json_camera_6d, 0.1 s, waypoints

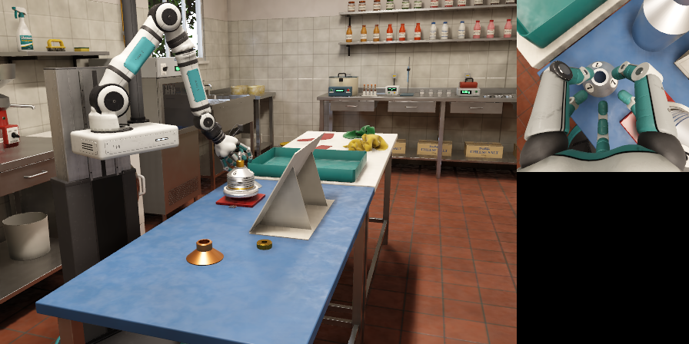R -69 -34 1978, 57 66 50, -22 70 -67, 54, tips 0 -35 146, 34 -11 147, 21 28 146, -20 29 146, -33 -11 146. Base. Camera 543, -2 -97 -24
{"arm": {"position": [-0.069, -0.034, 1.978], "rotation": [0.791, -0.274, -0.546, -0.222, 0.704, -0.675], "gripper": 0.054, "thumb": [0.000, -0.035, 0.146], "index": [0.034, -0.011, 0.147], "middle": [0.021, 0.028, 0.146], "ring": [-0.020, 0.029, 0.146], "little": [-0.033, -0.011, 0.146]}, "base": [0.000, 0.000, 0.000]}

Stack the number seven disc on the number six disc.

{"arm": {"position": [-0.069, -0.031, 1.986], "rotation": [0.796, -0.276, -0.539, -0.215, 0.704, -0.677], "gripper": 0.054, "thumb": [0.000, -0.035, 0.146], "index": [0.033, -0.011, 0.147], "middle": [0.021, 0.028, 0.146], "ring": [-0.020, 0.028, 0.146], "little": [-0.033, -0.011, 0.146]}, "base": [0.000, 0.001, 0.000]}
